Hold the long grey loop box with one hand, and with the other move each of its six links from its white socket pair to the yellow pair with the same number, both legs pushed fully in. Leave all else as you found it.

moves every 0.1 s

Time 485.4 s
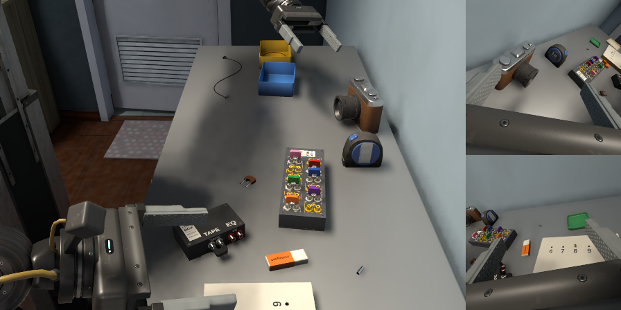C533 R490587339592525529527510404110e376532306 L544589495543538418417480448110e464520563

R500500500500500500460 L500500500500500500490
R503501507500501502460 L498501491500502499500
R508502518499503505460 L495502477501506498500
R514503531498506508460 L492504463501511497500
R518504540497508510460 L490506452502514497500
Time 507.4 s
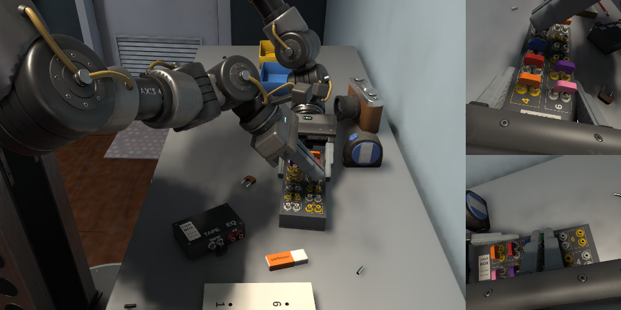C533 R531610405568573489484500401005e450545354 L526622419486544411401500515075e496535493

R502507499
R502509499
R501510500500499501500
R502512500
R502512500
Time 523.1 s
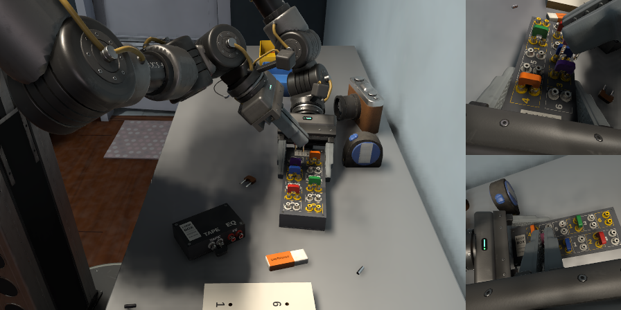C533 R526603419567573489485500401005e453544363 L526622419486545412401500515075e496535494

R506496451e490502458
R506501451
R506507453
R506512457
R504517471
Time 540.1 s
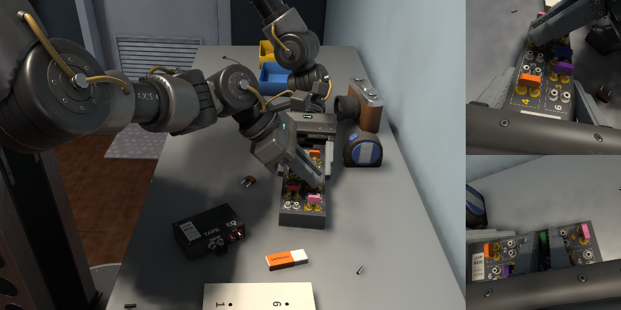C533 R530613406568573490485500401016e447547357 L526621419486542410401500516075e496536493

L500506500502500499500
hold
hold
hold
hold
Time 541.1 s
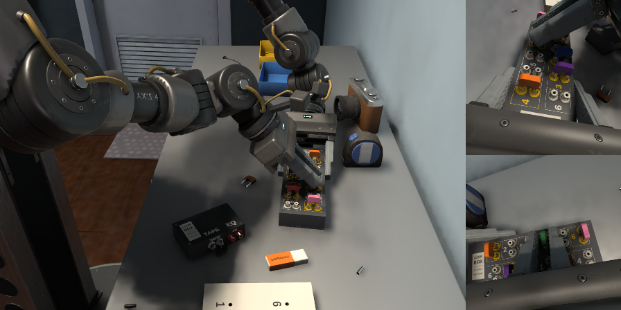C533 R530613406568573490485500401016e447547357 L526621419486543411401500516075e496536493

hold
hold
hold
R501501499500500500484
L500506500
hold
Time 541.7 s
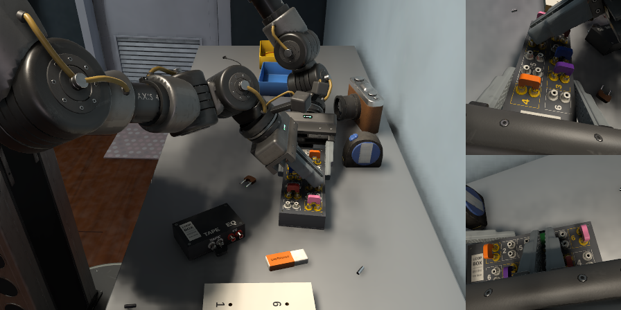C533 R531614406568573490485500401008e447547357 L526621419486543411401500516075e496536493

hold
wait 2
R501498500
R501495500500501500500
R501491500 L500506500501499500500
R501488500500500500500
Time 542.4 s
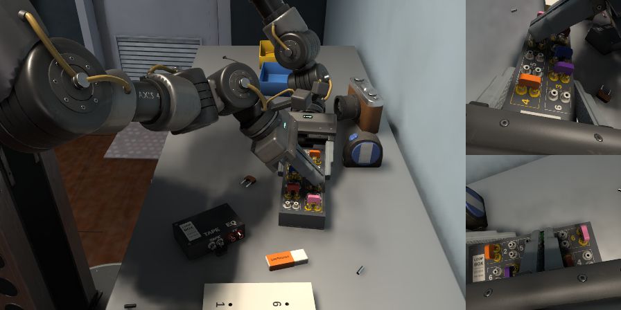C533 R531612406567573489484500401005e448547357 L526621419486543411401500516075e496536494

R501491500
hold
hold
hold
hold
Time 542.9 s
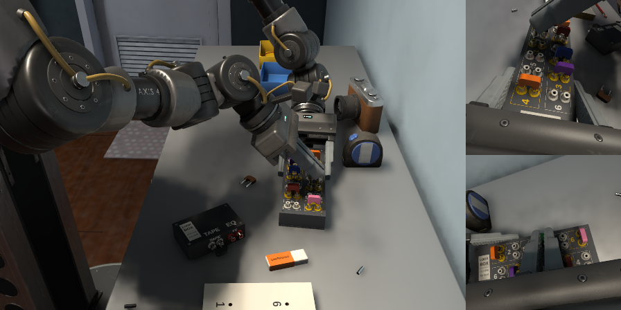C533 R531610406568573489484500401005e448546356 L526621419486543411401500516075e496536493

R501504499
R501507499
R501509500
R502510500
R502512500500500501500
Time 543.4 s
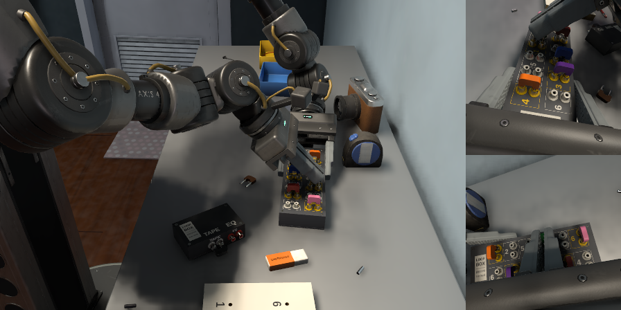C533 R531612406568573489484500401005e448547357 L526621419486543411401500516075e496536493

R502512499
R502511499
R502508499
R501504499
R500501499
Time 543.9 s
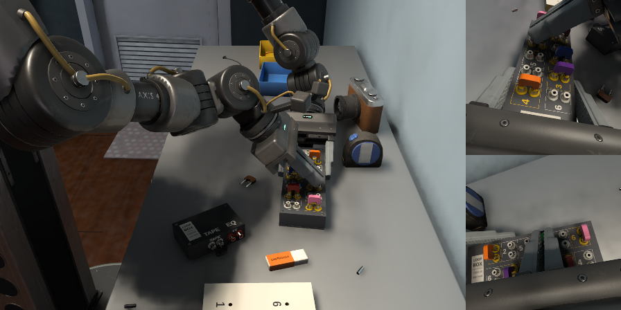C533 R531614406568573489484500401005e448547358 L526621419486543411401500516075e496536493

R500500500500500501500
hold
hold
R501501500
R501501500500499501511
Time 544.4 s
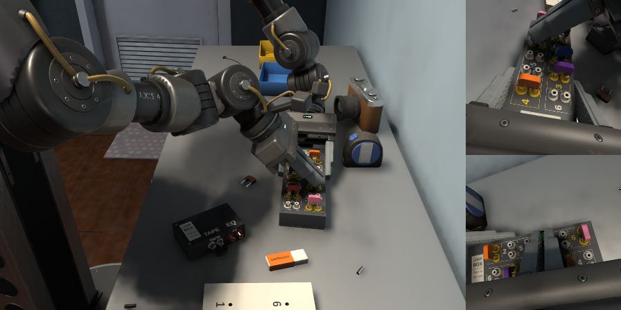C533 R531614406568573489484500401005e448547358 L526621419486543411401500516075e496536494

hold
R501500500 L500505500501500500500
R501490500
R501481500
R498484503e500499495
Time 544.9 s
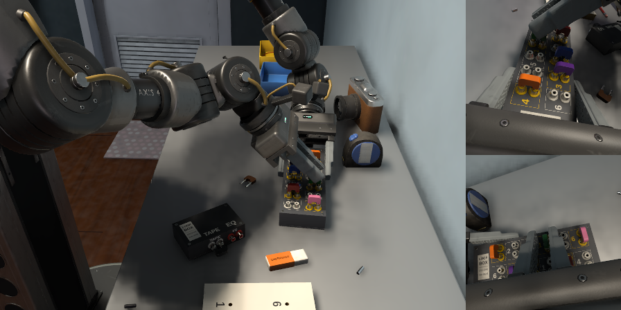C533 R531609406567573490485500401016e448546355 L526621419486543411401500516075e496536494

R493491507e499501501
R487498514500500500500e499501506
R485501518
R487505515
R492510509
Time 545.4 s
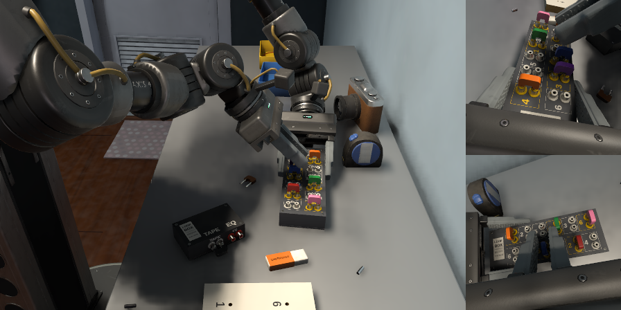C533 R524608413567573490485500401016e448547358 L526621419486543411401500516075e496536493

R497516503
R500518500
R501512500
R501505500
hold
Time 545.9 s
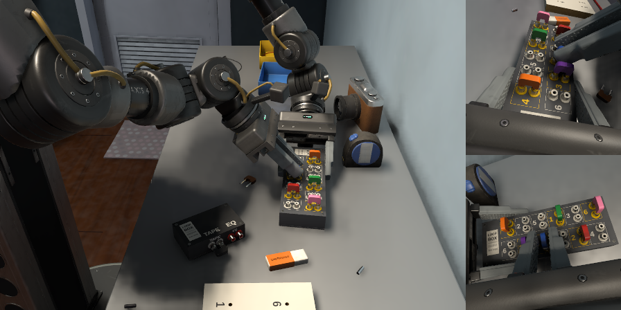C533 R523614414567573490485500401016e446548361 L526621419486543411401500516075e496536494

hold
R501501500500500500484
hold
hold
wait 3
R501498500
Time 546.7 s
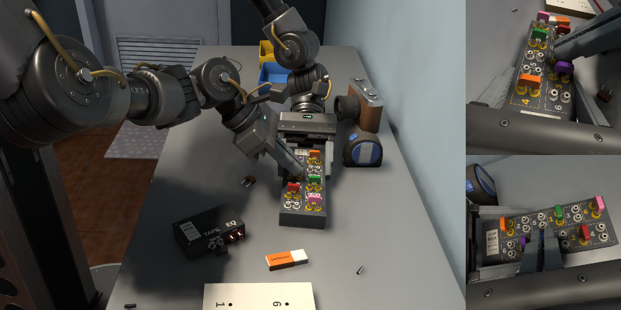C533 R523614414568573490485500401005e446548361 L526621419486543411401500516075e496536494

R500496500
R501492500
R501489500
R501491500
R501498499 L500505500
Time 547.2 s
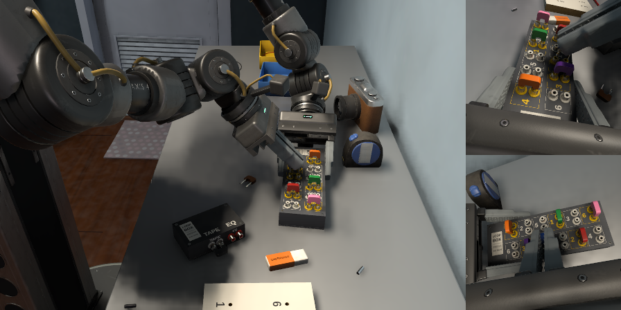C533 R523610414568573490485500401005e448547360 L526621420486543411401500516075e496535493

hold
hold
R501504500
R501507500
R501509500
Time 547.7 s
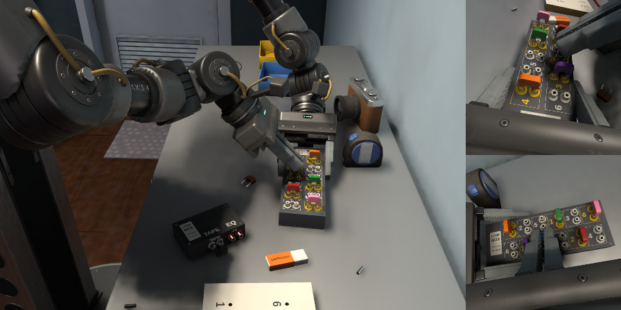C533 R523611414568573490485500401005e447547360 L526621420486543411401500516075e496535493

R501510499500501501500
R502511499
R502511499
R502512499
hold
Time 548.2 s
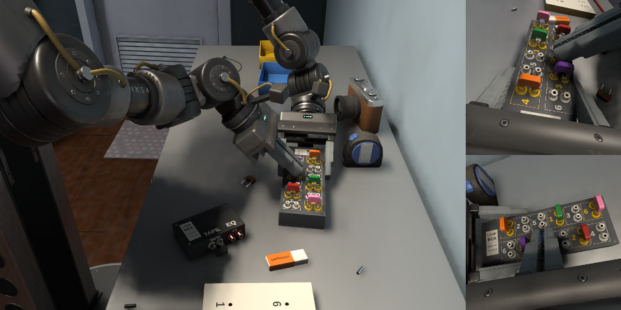C533 R523614414568573489484500401005e447548362 L526621420486543411401500516075e496535493

R501504499
R501501499
R501500499500500500500
hold
hold
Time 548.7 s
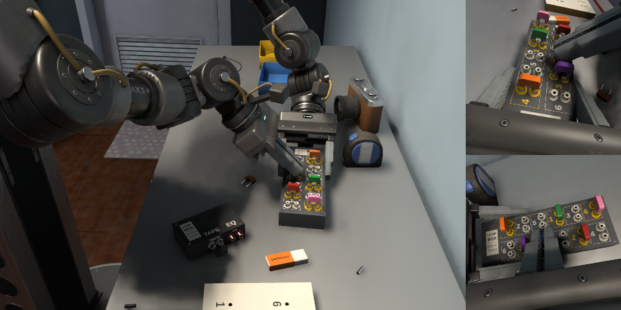C533 R523614414568573489484500401005e447548361 L526621420486543411401500516075e496535494

R501501500
R501501500500500501511
hold
R501502500500500500500
hold
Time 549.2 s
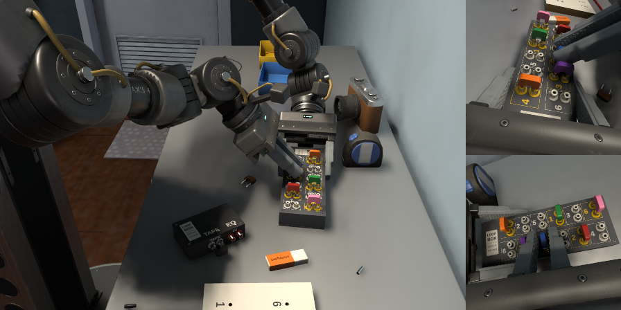C533 R523614414567573489484500401016e447548362 L526622420486543411401500516075e496535493

R501499500
R501490499 L500503500
R501480499 L500501500500500500525
R499474500e506496489 L500500500
R496471499500500500534e508494489
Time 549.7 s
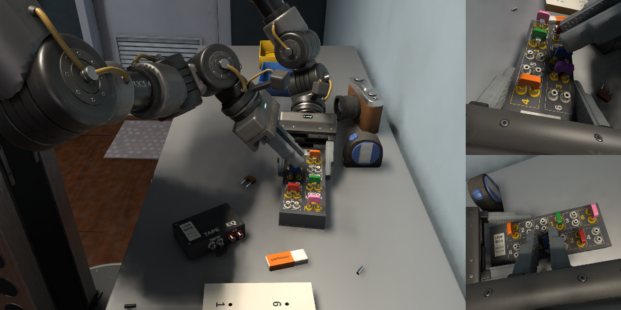C533 R523608414567573489484500401016e449547358 L527621420486543411401500516075e496535495

R490469499
R484467499 L499498500
R476471497 L501491506
R473476497 L503482513
R475483498 L504474521
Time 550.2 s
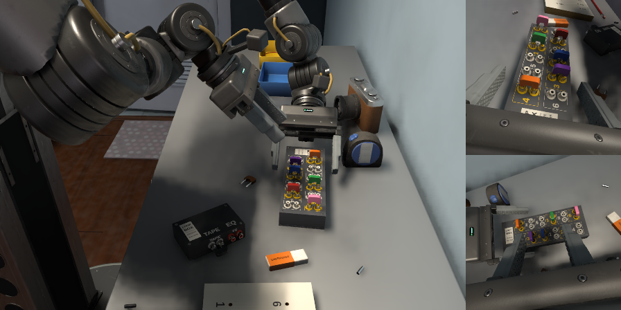C533 R514592413568573490484501401050e462537351 L527619421486544411401500516100e498533502

R479488498 L504468526
R484493497 L504468530
R489496498 L504470530
R494498498 L504476525
L503484519
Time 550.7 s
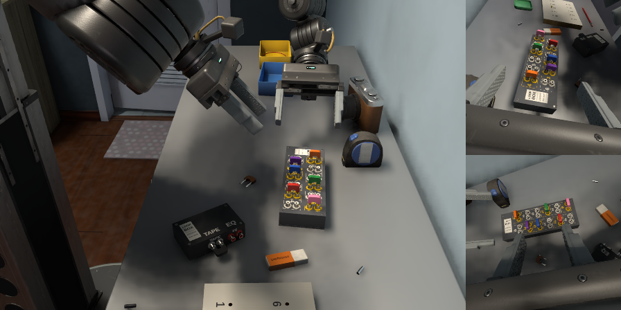C533 R505587412567573489484500401050e474526352 L529602437486544411401500516100e501522525

L502492510
hold
hold
hold
hold
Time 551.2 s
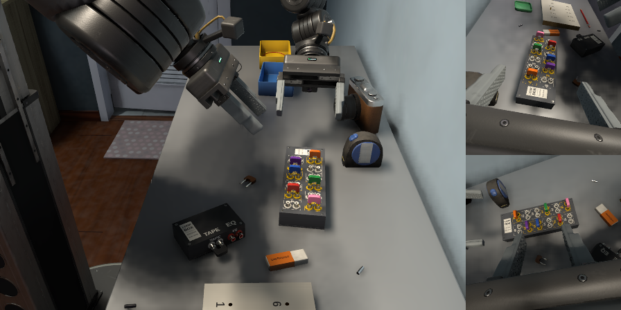C533 R506587412567573489484500401050e473526352 L530600439486543411401500516100e502520528

hold
R499500501
R498499501
hold
hold
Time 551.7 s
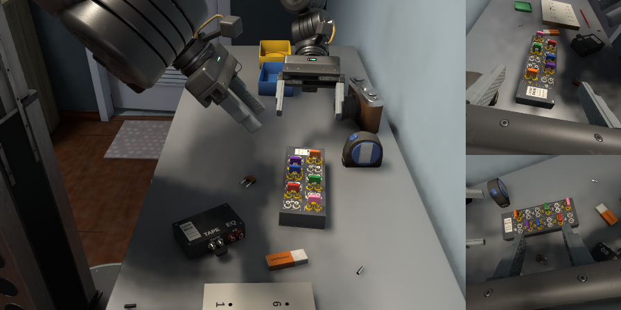C533 R505587412567573489484500401050e474525353 L530600439486543411401500516100e501520528

hold
hold
hold
hold
hold
